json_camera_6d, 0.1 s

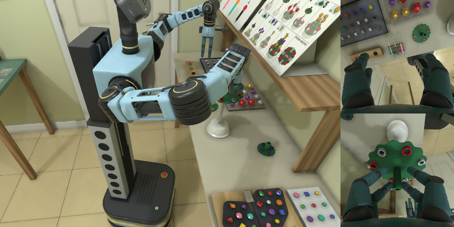R 241 -114 952, 7 36 93, -99 -9 11, 40, tips 19 -28 131, 19 28 131, -19 16 129, -19 -16 129. L 200 -352 1238, 1 76 65, -17 64 -75, 112, tips 19 66 131, 19 -66 131, -19 -66 131, -19 66 131. Base. Camera 1601, 0 -76 -65
{"right": {"position": [0.241, -0.114, 0.952], "rotation": [-0.121, 0.927, -0.354, -0.990, -0.087, 0.108], "gripper": 0.040, "thumb": [0.019, -0.028, 0.131], "index": [0.019, 0.028, 0.131], "middle": [-0.019, 0.016, 0.129], "ring": [-0.019, -0.016, 0.129]}, "left": {"position": [0.200, -0.352, 1.238], "rotation": [0.985, 0.109, -0.134, -0.173, 0.643, -0.746], "gripper": 0.112, "thumb": [0.019, 0.066, 0.131], "index": [0.019, -0.066, 0.131], "middle": [-0.019, -0.066, 0.131], "ring": [-0.019, 0.066, 0.131]}, "base": [0.000, 0.000, 0.000]}

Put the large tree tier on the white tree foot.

{"right": {"position": [0.240, -0.106, 0.959], "rotation": [-0.137, 0.925, -0.353, -0.988, -0.100, 0.121], "gripper": 0.040, "thumb": [0.019, -0.029, 0.131], "index": [0.019, 0.029, 0.131], "middle": [-0.019, 0.002, 0.123], "ring": [-0.019, -0.002, 0.123]}, "left": {"position": [0.200, -0.352, 1.238], "rotation": [0.985, 0.108, -0.135, -0.173, 0.644, -0.746], "gripper": 0.112, "thumb": [0.019, 0.066, 0.131], "index": [0.019, -0.066, 0.131], "middle": [-0.019, -0.066, 0.131], "ring": [-0.019, 0.066, 0.131]}, "base": [0.000, 0.000, 0.000]}
